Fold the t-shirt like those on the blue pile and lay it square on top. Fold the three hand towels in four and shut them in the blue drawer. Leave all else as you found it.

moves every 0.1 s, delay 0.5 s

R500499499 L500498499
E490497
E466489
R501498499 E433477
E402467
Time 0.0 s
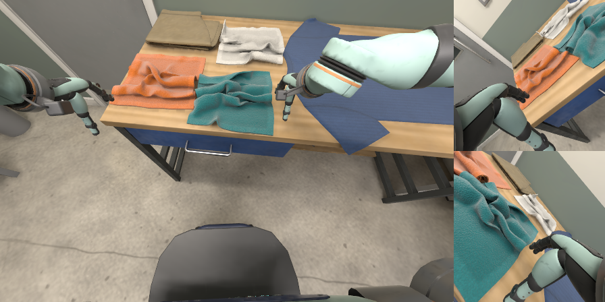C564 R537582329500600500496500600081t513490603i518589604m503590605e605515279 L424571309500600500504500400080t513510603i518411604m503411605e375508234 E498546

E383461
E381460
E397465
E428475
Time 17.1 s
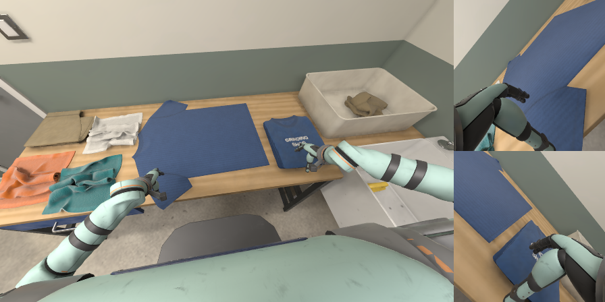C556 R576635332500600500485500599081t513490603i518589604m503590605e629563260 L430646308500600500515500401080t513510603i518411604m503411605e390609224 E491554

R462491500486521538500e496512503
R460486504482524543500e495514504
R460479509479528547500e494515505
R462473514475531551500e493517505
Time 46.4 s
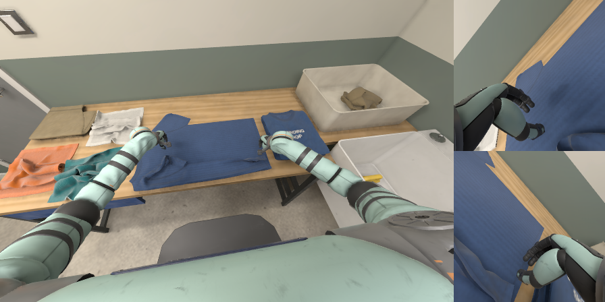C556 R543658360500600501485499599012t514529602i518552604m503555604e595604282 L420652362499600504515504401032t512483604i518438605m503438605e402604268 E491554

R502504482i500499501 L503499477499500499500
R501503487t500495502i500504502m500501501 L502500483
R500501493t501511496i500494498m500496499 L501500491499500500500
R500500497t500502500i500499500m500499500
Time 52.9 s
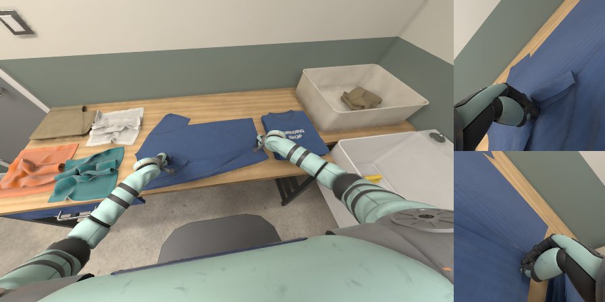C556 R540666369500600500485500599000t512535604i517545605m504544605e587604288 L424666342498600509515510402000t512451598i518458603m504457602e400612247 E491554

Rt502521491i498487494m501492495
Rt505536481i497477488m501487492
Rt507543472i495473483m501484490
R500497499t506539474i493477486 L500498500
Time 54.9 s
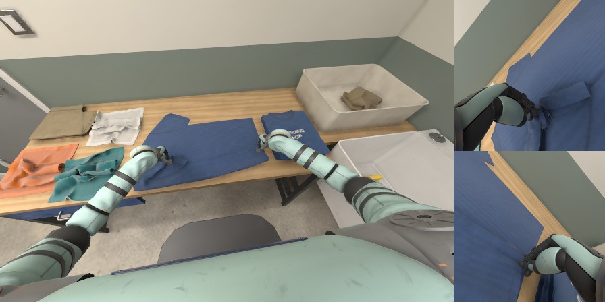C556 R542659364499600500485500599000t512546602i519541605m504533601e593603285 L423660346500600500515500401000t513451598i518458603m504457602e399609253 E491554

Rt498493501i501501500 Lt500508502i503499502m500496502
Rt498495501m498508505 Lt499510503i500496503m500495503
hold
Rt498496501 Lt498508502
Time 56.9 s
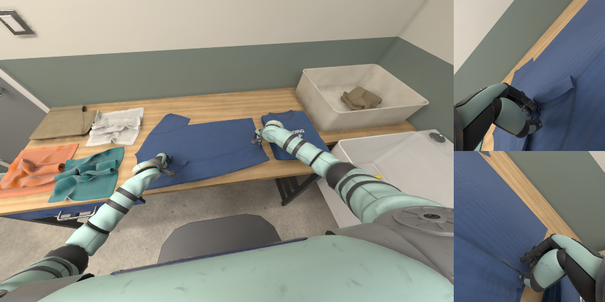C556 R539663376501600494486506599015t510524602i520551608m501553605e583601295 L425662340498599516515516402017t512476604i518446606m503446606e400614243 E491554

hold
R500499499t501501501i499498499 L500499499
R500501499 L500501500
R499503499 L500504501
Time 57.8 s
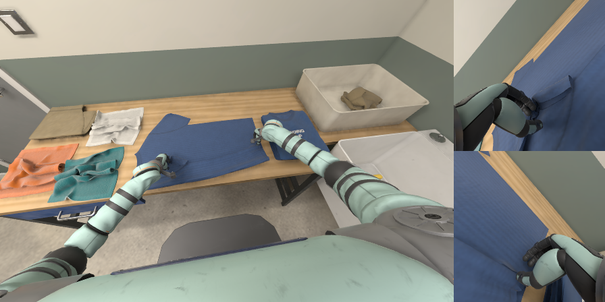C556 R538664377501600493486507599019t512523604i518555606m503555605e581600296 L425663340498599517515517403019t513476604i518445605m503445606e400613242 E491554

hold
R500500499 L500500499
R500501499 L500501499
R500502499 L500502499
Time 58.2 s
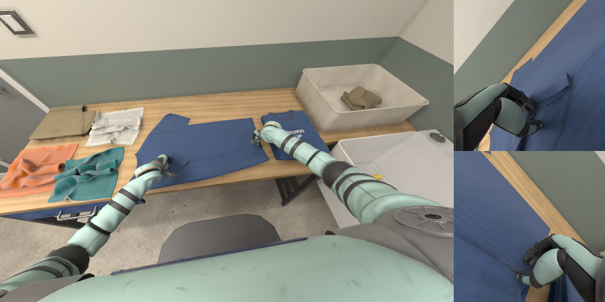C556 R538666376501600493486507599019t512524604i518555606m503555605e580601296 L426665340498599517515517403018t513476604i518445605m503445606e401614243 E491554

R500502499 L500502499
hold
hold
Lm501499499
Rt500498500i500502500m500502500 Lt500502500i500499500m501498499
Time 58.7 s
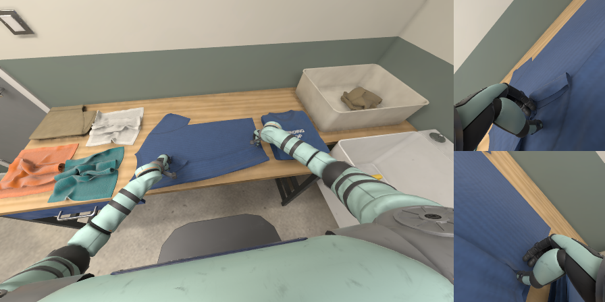C556 R538666377501600493486507599019t512524604i518555606m503555605e580601296 L426666340498599517515517403018t513476604i518445605m503445606e401614243 E491554

Rt500497500m500503500 L500499501t500504500i500498500m501496499
R500499497501500500500m500502500 L500499502499500500500m500497500
R501499496t501494500i500504500m500504500 L500499502498500500500t500506500i500496500m500494500
R501498496501500500500t501496500i500501500m500501500 L500499502498500500500i500498500m500496501
R500499496501500500500t501492500i500506500m500505500 L499499502t500508500i500495500m500492501
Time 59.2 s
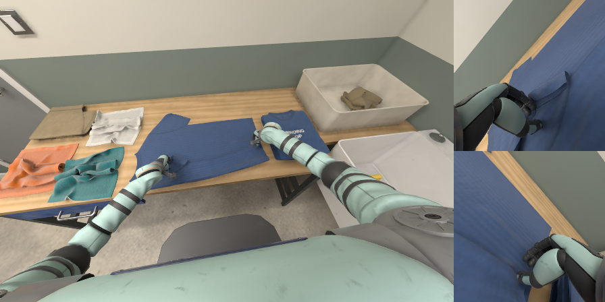C556 R538667377501600493486507599019t512524604i518555606m503555605e580601296 L426666341498599517515517403018t513476604i518445605m503445605e401614243 E491554

R500499497501500500500t500496500i500502500m500502500 L499499502499500500500i500497500m500495501
R501499496501500500500t500491500i500506500m500506500 L499499502498500500500t500510500i500494500m500492500
R501499496501500500500t500495500i500502500m500502500 L500499502498500499500t500507500i500497500m500495500
R500498497t500491500i500506500m500506500 L500499502t500510500i500495500m500492500
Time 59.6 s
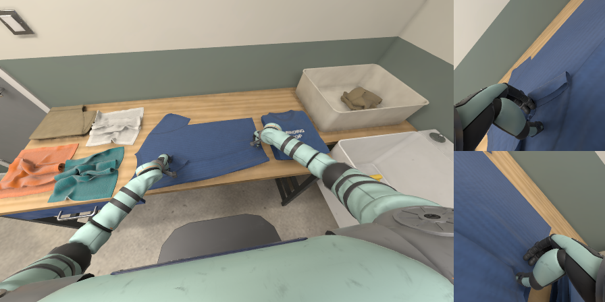C556 R538667376501600494486506599025t513520604i518558606m503558605e580602296 L425666341498599515515515402026t512480604i518442605m504441604e401614244 E491554

R500498497501500500500t500496500i500503500m500502500 L499499502499500500500m500495500
R501499496t500492500i500507500m500507500 L500499502498500500500t501510500i500494500m500492500
R501499496501500500500t500496500i500502500m500503500 L500499502498500500500i500496500m500495500
R501499496t500492499i500506500m500507500 L500499502t501509500i500495500m500493500
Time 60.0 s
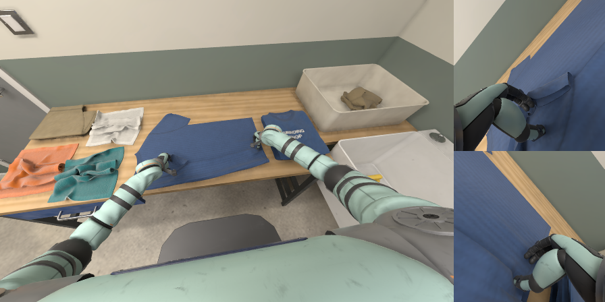C556 R538667374501600496486504599036t513514604i518562606m503562605e582602294 L425666343498599512515512402038t513486604i518437605m504434605e401613246 E491554

R500499496501500500500 L500499502499500500500
hold
Lt500496500i500504500m499500500
R500498499t500504501i500498500m500498500 Lt500480499i499512499m500507500
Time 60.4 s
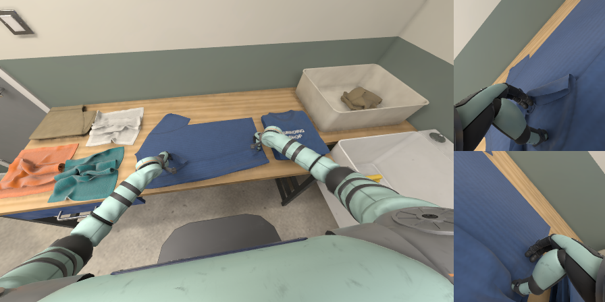C556 R538667373501600497486503599047t513507604i518567606m503567605e583603293 L425666344499600510515510402051t513494604i518432605m504427605e401613248 E491554

Rt500515501i500492500m500495500 Lt502464495i499521497m500513499
Rt501525499i499486499m500492499 Lt503460490i499524494m500516498
Rt501524498i499486498m500491499 Lt502473492i500517495m500514498
Rt501517497i500488498m500491499 Lt500491497i500509498m500511499
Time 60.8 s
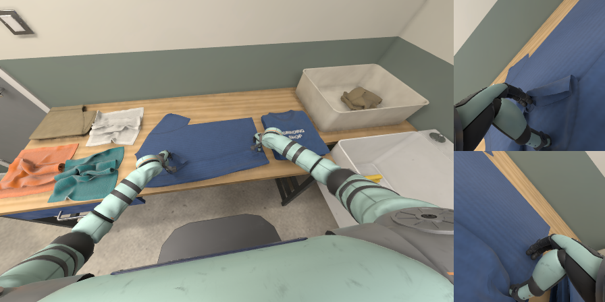C556 R538667372501600498486502599058t513501604i518572606m503572605e583604292 L425666345499600508515508401061t513499604i518428605m504422605e401612250 E491554

Rt500507498m500491499 Lt499503502i500502501m500506500
Rt499485502i501511501m500505501 Lt499504503i500502501
Rt499478502i500518501m500513501 Lt499505503i500501501m500502501
Ri500517501 Lt499505502i500499501
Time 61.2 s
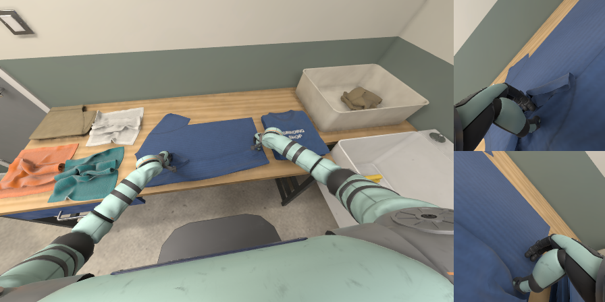C556 R538667372501600498486502599034t513517604i517562605m503567605e583604292 L425667345499600508515508401009t515465599i517451602m503436604e401612250 E491554

hold
Lt499503501i500499501
Lt499503501
Lt499504501i500499501
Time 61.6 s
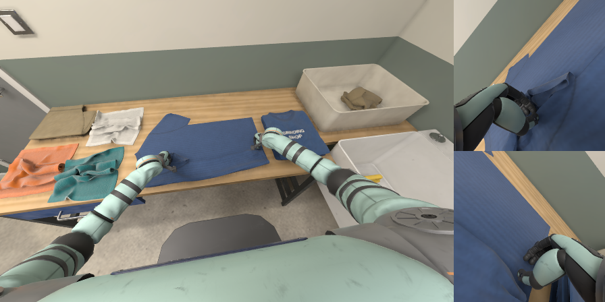C556 R538667372501600498486502599026t513522604i518559605m503562605e583604292 L425667345499600508515508401005t514466601i517453603m503443603e401612250 E491554

Lm500500501
Lt500503501i500499501
hold
hold
hold
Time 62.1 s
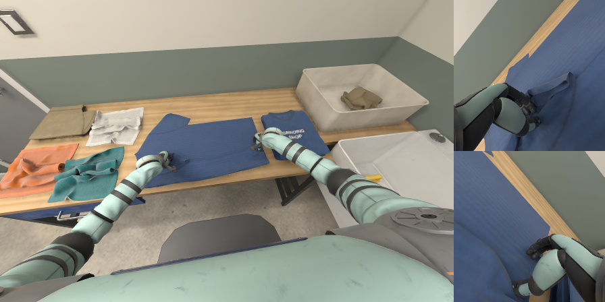C556 R538667372501600498486502599053t513506604i518572605m503573605e583604292 L425667345499600508515509401011t513472603i517451604m503444604e401612250 E491554

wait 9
R500495498
R501492497
R501490496
R500490493
R500492490500500501500
R500495488
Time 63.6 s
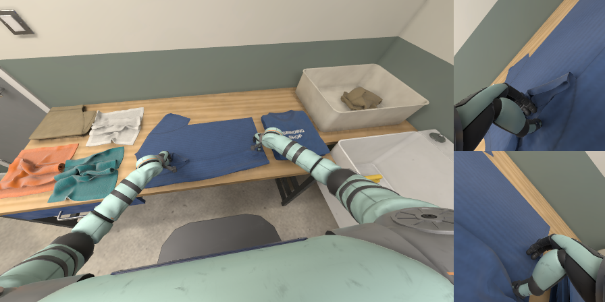C556 R538667372501600498486502599054t513506604i518572605m503573605e583604292 L425666345499600508515509401014t513474604i517451605m503444605e401612250 E491554

R500498487
R500501486
R500504488
R501507490
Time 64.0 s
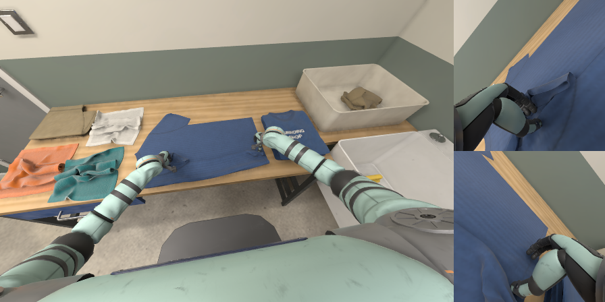C556 R539663370501600498486502599054t513506604i518572605m503573605e586603290 L425666345499600508515509401014t513474604i517451605m503444605e401612250 E491554

R500507494
R500506497
hold
R500500499
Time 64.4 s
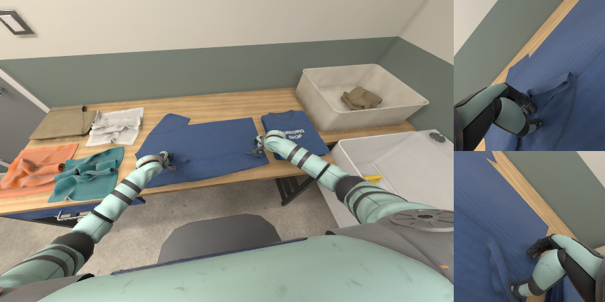C556 R539664365500600498486502599054t513506604i518572605m503573605e588605286 L425666345499600508515509401014t513474604i517451605m503444605e401612250 E491554

hold
hold
Rt500500501
Rt500503500i500497500m500497500
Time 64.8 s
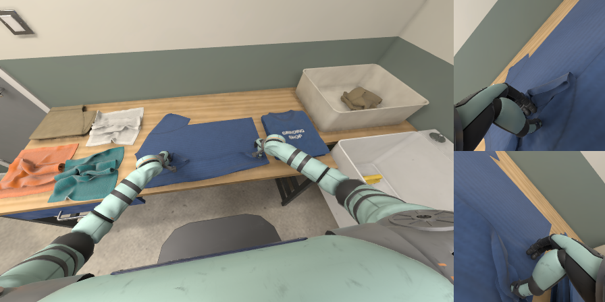C556 R539667363500600498486502599054t513506604i518572605m503573605e589606284 L425666345499600508515509401014t513474604i517451605m503444605e401612250 E491554

Rt500509500i500495500m500498500 Li501499500m500501500
Rt501524497i500485499m500493499 Li501497500m500502500
Rt503537490i499476496m501488498 Li500496500
Rt504537487i499475494m501485497 Lt500499501i500498501m500503500
Rt502523491m500487498 Lt500496499i500504499m500502499
Rt500504500i500494499 Lt501485495i499512496m500505498
Rt499497503i501498501m500498501 Lt503475490i499518493m500509497
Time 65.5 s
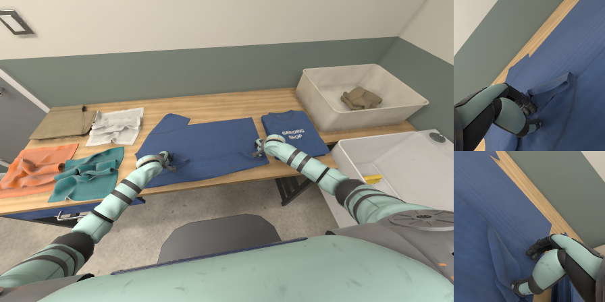C556 R539667363500600498486502599047t513510604i518569605m503571605e588606285 L425666345499600508515509401014t513474604i518450605m503445605e401612250 E491554

Rt499495503i501499500 Lt502479491
Rt499491504i500502501m500502502 Lt502485493m500506498
Rt499485504i500508502m500505502 L500499500t502491496i499509496m500502499
Rt499482503i500512502m500507501 Lt502497499i499506498m500499500
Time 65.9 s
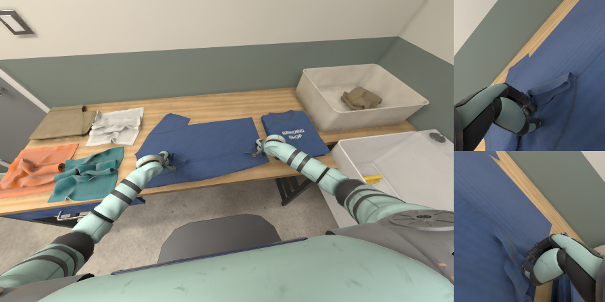C556 R539667363500600498486502599001t515539598i517550602m504556603e588606284 L425666345499600508515509401011t513473604i518450605m503447605e401612250 E491554

Rt499485502m500506501 L500499499t502500501i500504499m500499501
Rt499489501 Lt502503502i500503500m500498502
Rt499492500 Lt501503502i500502500
Rt500494500 Lt501503501
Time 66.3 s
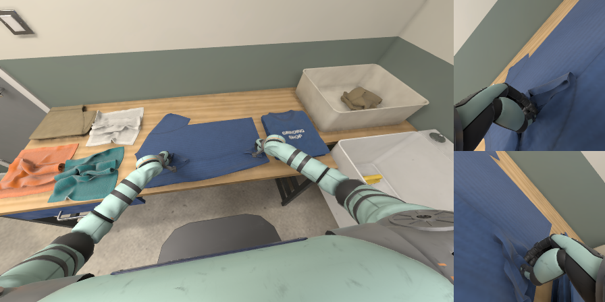C556 R539667363500600498486502599007t514534602i517551604m504556604e588606284 L425667345499600508515508401000t512460600i518456603m503454603e401612250 E491554

Rt500501500i500497500m500497500 Lt501502501i500501500
Rt501515498i500492499m500496499 Lt501503501i500499500m500499501
Rt503530492i500483496m500491497 Lt501504502i500496501m500498501
Rt505540483i499476491m500487495 Lt500505502i500494501m500497501
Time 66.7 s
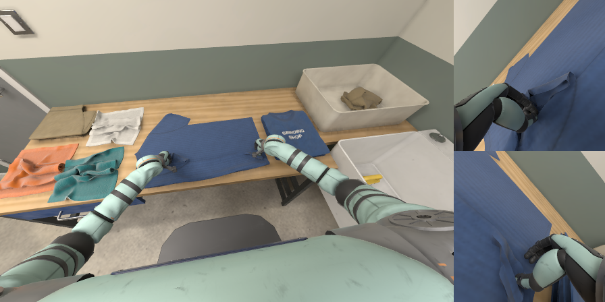C556 R539667363500600498486502599032t513518604i518562605m504562605e588606284 L425667345499600508515508401000t512464602i518456604m503453604e401612250 E491554

Rt504532484i499480491m500488496 Lt500503501i500496501m500499501
Rt502519490i499486494m500491498 Lt500502500m500499500
R500499499t503519490 Lt500501500i500501500m500501500
Rt504522487i501482492m501491497 Lt500501500
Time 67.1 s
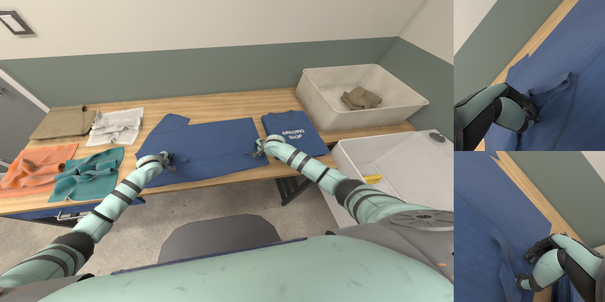C556 R539667363500600498486502599024t513521604i518557605m504559605e588606284 L425667345499600508515509401000t513467603i517456605m503453605e401612250 E491554

Rt505523486i502480491m501490496 Lt500499500i500502500m500502501
Rt504524485i501479490m501489496 Lt501490497i500507498m500502499
Ri498478490 Lt502479491i499514494m500506497
Rt503525484i498477489m500489495 Lt503475488i499516492m501508496
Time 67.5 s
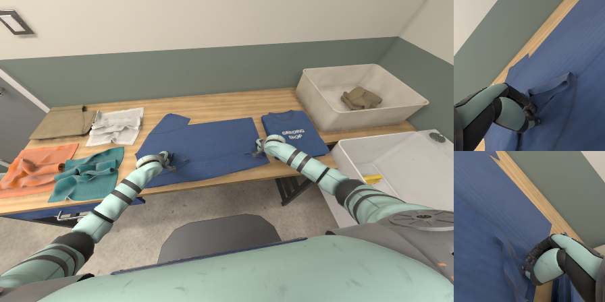C556 R539667363500600498486502599000t513538600i515550603m503551603e588606284 L425667345499600508515509401005t513470604i517451606m503452605e401612250 E491554

Rt503526484m499488495 Lt503478488i499515492m501507496
Lt506473483i499521488m501508496
Rt503527483i498477488 Lt506474482m500509495
Ri498476488m501488494 Li497520487
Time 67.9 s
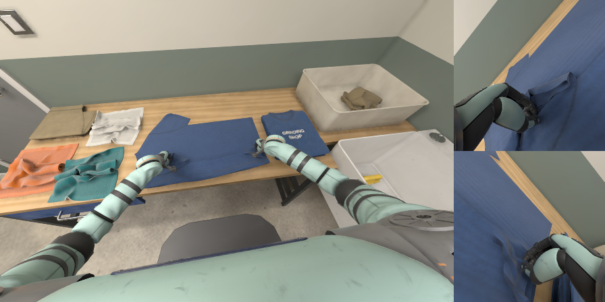C556 R539667363500600498486502599000t515538600i519550604m505550604e588606284 L425667345499600508515509401000t513466603i517455605m503454605e401612250 E491554

Rt504528482 Lt501508504i500496502m499498502
Lt502506505i500497503m501502502
Ri498475487 Lt502506505
Rm501488494 Lt502502503i500503500m501504501
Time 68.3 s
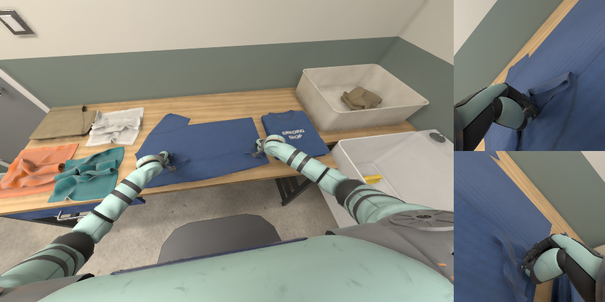C556 R539667363500600498486502599000t514538601i518550605m503549604e588606284 L425667345499600508515508401000t512458601i518459603m505456603e401612250 E491554

Lt502500501i500506498m500505500
Lt503488495i498512495m501506497
Ri499474487 Lt505472485i496522489m501512493
R500496499t504529482m503488494e503496503 L500497500t508463476i496527483m502516490
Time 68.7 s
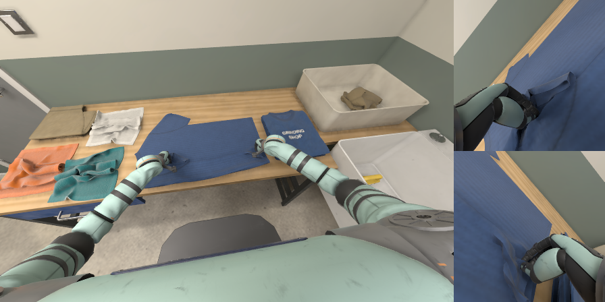C556 R539667363500600498486502599000t515538601i519550605m503549604e588606284 L425667345499600508515508401000t511459603i518457605m503457605e401612250 E491554

R500492498e504496503 L500495501t508464476i497526483
R500489498t504529481i499474486 L500492502i496524484
R501488498t504529481m500487494 L499491502t508465476
R501487498 L499490502
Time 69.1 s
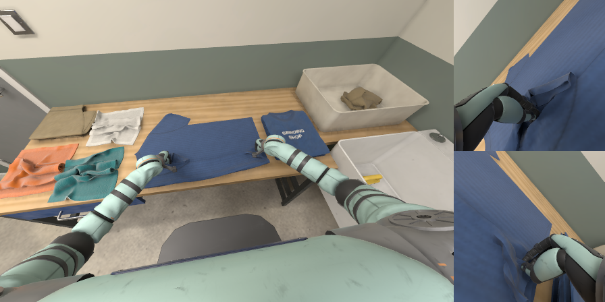C556 R539667363500600498486502599000t514538601i517550605m501548604e588606284 L425667345499600508515509401000t511458603i517459605m503458606e401612250 E491554

R500487498m500487493 L500490502i496521486
R500488499t504530480m502487493 L500491502t508469478
R500490499i499473485 L500493502
R500493499 L500495501t502508503i500496502m501500500
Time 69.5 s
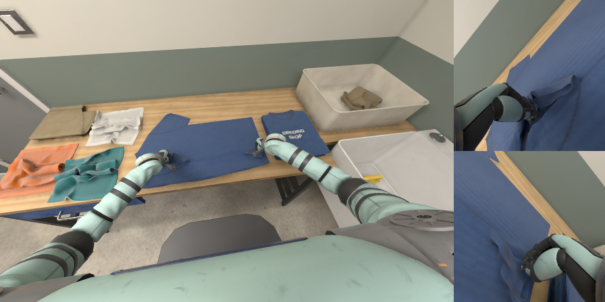C556 R539664362500600498486502599000t515538602i517550605m505548605e590605285 L425664346499600508515508401000t511455603i518464603m503459606e401612251 E491554

Lt502511503i500495502m501499500
hold
Lt501508502m500500499
Lt500506501i500501500
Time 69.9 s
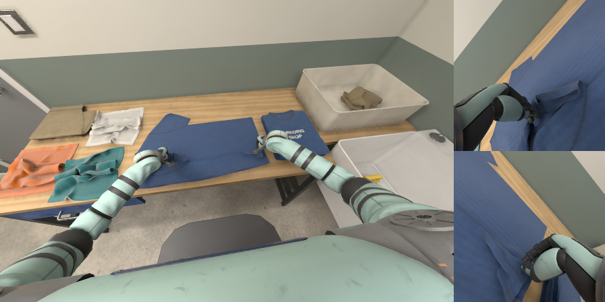C556 R539659362500600498486502599000t514538602i517550605m503548605e592604285 L425661347499600508515509401000t511452601i518463603m503460606e400611252 E491554

hold
Lt500505500i501500500
Lt499507501i501498501
Lt499506501i501498501
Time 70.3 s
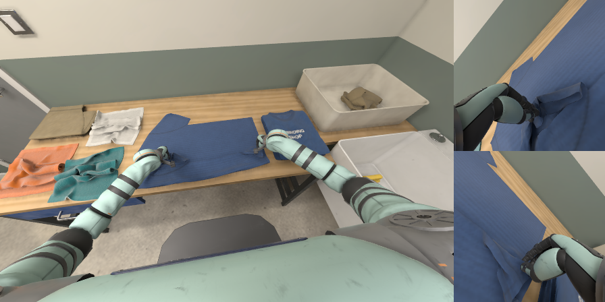C556 R539658362500600498486502599000t514538602i517550605m502548605e592603285 L425660347499600508515509401000t512456602i518459605m503458606e400611252 E491554

Lt498505501i501499501
Lt498504500
Li502498500
R501497496 L500498499501500500500t498506501i502495502m500498500
R502496492 L500497499502500500500t497508501i503492502m499497500
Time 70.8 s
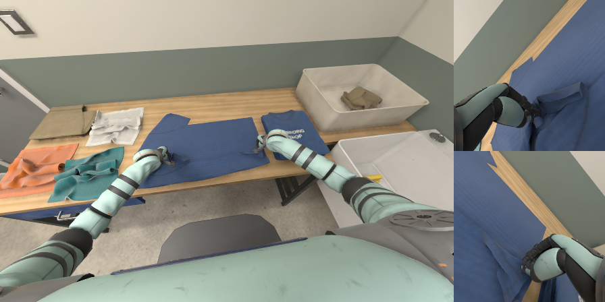C556 R539658362500600498486502599000t514538602i517550605m502548605e592603285 L425661347499600508515508401000t512457601i519460605m503459606e400611252 E491554

R503494487 L500496499504500501500t497515502i503488503m500491501
R504493483 L500495498505500501500t497516502i504485503m499491501
R505494480499500500500 L500495498506500500500i502488503m500492501
R505495479 L499495498506500501500i501490502
R505496479 L499496499506500501500t501505501i500491501m501495500
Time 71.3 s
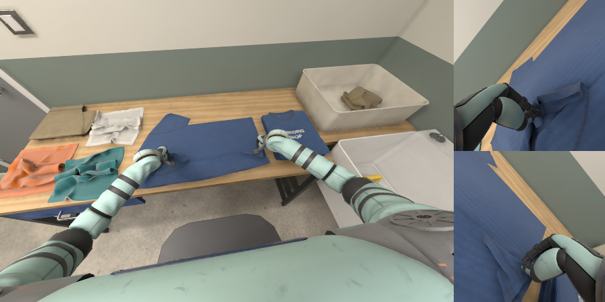C556 R539658361500600498486502599000t514538602i517550605m502548605e593604284 L425660347499600509515509402000t512458600i520462604m503459605e400611252 E491554

R505497479499500500500 L500497499506500501500i498495500
R505498479 L499497499506500501500t502505501i498496498m501494499
R505500480499500499500 L499497499506500501500t502503501i498497498
R506501480 L499499498506500501500t502503501i499494499m500496500
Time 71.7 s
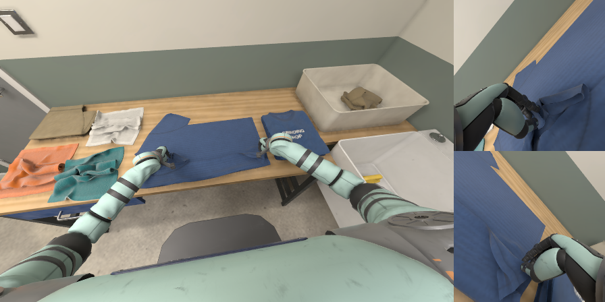C556 R541656355500600498486502599000t514538602i517550605m502548605e597604280 L424659347498599516515516402008t509472602i522451607m502450606e400612249 E491554

R506502479499500500500 L498500499506500500500t501501501i499497499m500499500
R505503479 L498500499506500500500t501505501i499494499m500495500
R505504480 L498501499506500501500t501502501i499497499m500496500
R504504484499500500500 L499501499505500501500t501506501i498495499m500494500
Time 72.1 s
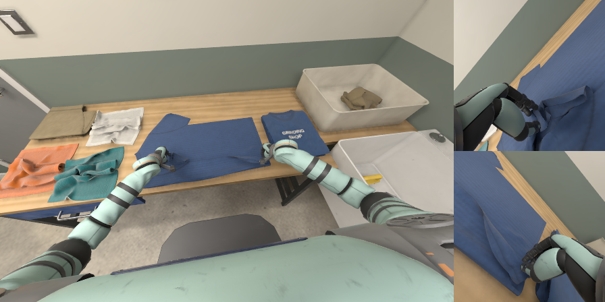C556 R543655346500600497486503599000t514538602i517550605m502548605e601604273 L424658347496597525514525404018t510477602i521445608m503445606e400613246 E491554

R503502488 L499500499504500501500t501509500i499491499m500491500
R502501492 L499500499t501514500i499487500m500487500
Lt500518500i500483500m500483500
Lt500519500i500482500m500482500
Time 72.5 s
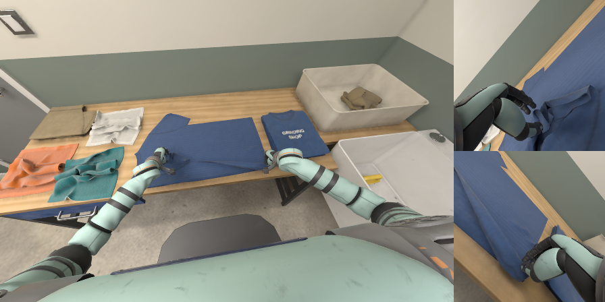C556 R546657337501600496486504599000t514538602i517550605m502548605e605604267 L423658348496594533514533407025t511480604i519441606m503442605e402615243 E491554

Lt500517499i500485499m500483500
Li500491498
hold
hold
